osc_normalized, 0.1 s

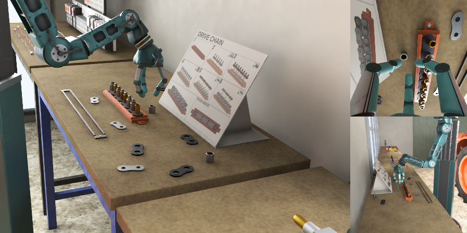R 374 -323 76, -1 0 -100, -11 99 0, 37, tips 0 -27 153, 23 13 152, -23 13 152. Base. Camera -1065 -699 551, 92 18 -35, 20 -98 4

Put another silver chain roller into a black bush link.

[0.009, -0.032, -0.051, 0.002, -0.002, 0.069, 0.50, 0.000, 0.000, 0.000, 0.000, 0.000, 0.000, 0.000, 0.000, 0.000, 0.000, 0.000, 0.000]
